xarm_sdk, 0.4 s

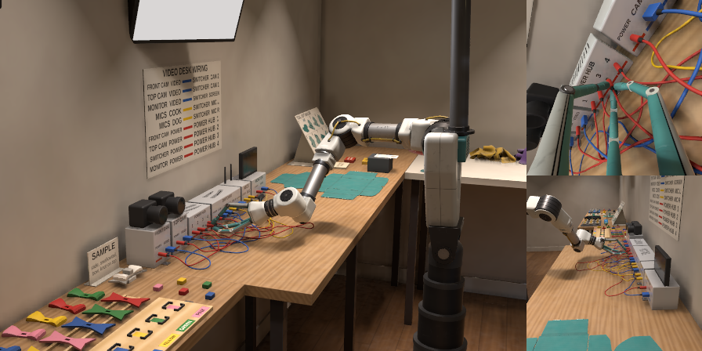R 777 -27 40, 92 6 -39, -39 -3 -92, 7, tips 0 -16 201, 7 2 200, -5 2 200. Base. Camera -151 1937 717, 35 -91 -22, -93 -36 0
arm.set_servo_cartesian([776.8, -26.5, 40.4, -112.9, -0.1, -86.4])
arm.set_gripper_position(32)
arm.move_thumb(0.0, -16.4, 201.1)
arm.move_index(7.0, 1.7, 200.0)
arm.move_middle(-5.0, 1.9, 199.5)
base.move(0.0, 0.0, 0.0)

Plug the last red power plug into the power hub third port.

arm.set_servo_cartesian([778.4, -25.9, 40.3, -112.4, 0.1, -85.9])
arm.set_gripper_position(0)
arm.move_thumb(0.0, -9.8, 199.1)
arm.move_index(3.2, -3.7, 198.1)
arm.move_middle(-3.0, -2.3, 197.2)
base.move(0.1, 0.0, 0.0)
